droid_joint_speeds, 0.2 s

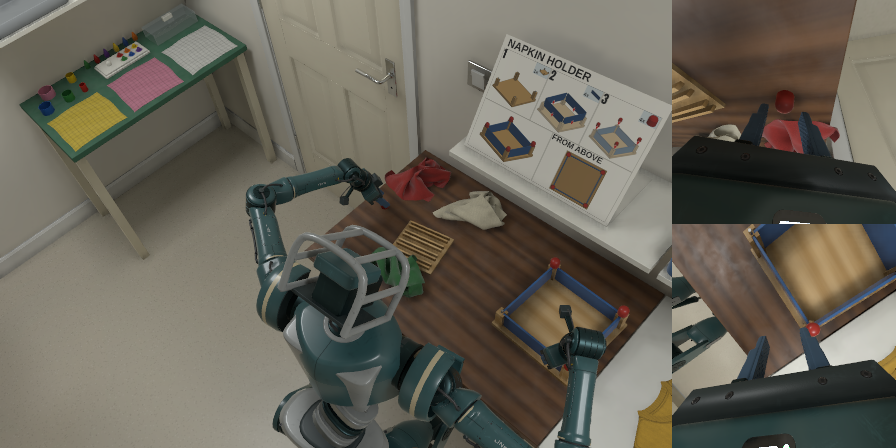R joints 118 105 -94 123 -72 96 -33, 302 -404 933, 19 28 -94, 82 -58 0, 44. L joints 97 54 -110 81 -78 49 -12, 596 307 800, 38 -26 -89, 57 82 0, 43. Torso joints 265. Base. Camera -430 -529 2369, 43 45 -78, 59 -80 -14

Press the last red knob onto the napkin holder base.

[0.00, 0.00, 0.00, 0.00, 0.00, 0.00, 0.00, 0.60, -0.07, -0.01, -0.01, 0.00, -0.03, -0.07, 0.01, 0.61, 0.000, 0.000, 0.000, 0.00]
